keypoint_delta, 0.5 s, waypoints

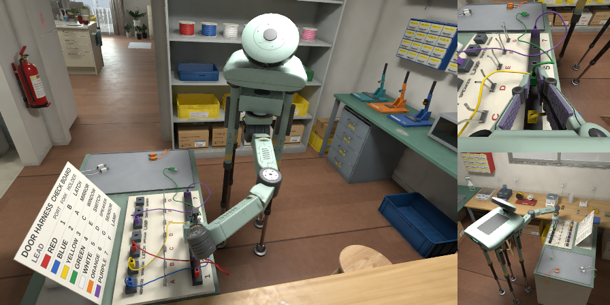R -86 781 699, -21 57 80, 97 3 23, 13. Base. Camera 861, 4 54 84, 100 -7 0

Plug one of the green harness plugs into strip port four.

R500513499512500504487499499 B500500500
